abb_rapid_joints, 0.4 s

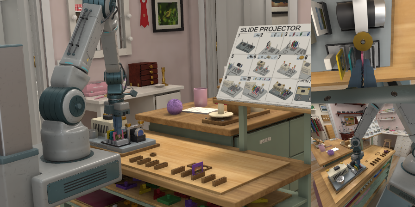R joints -8 30 20 119 -18 33 47, 456 180 94, 0 0 -100, -11 -99 0, 2. Torso joints 509. Base. Camera -792 -1128 505, 74 65 -17, 65 -75 -5
MoveAbsJ [-8.2,30.4,19.6,119.0,-18.0,33.3,46.8], vmax, fine, tool0;
g_MoveTo 1.9;
Set_torso [509.5];
Set_base [0.0,0.0,0.0];

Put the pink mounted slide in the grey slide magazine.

MoveAbsJ [-7.2,28.8,20.3,119.2,-17.1,34.6,45.6], vmax, fine, tool0;
g_MoveTo 11.9;
